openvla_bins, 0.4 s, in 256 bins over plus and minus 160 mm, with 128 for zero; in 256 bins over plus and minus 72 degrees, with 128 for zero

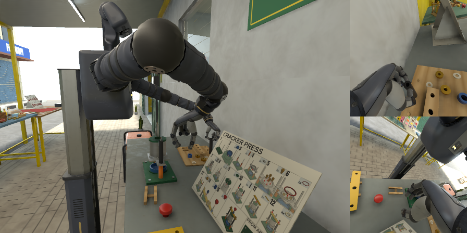R 32 103 653, -1 98 18, -90 -9 43, 32, tips 15 23 125, 24 70 125, 7 70 126, -10 40 66, -21 39 59. L 240 163 1197, -24 97 -9, -75 -12 65, 10, tips 17 -28 107, 18 -62 108, 6 -43 74, -10 -40 66, -21 -39 59. Base. Camera 466, 1 -98 -17

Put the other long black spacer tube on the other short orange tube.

128 128 128 128 128 128 85 128 128 128 128 128 128 128 128 128 128 128 128 128 128 128 128 126 127 128 128 128 0 128 126 126 128 130 126 128 128 126 128 128 126 128 128 126 128 128 128
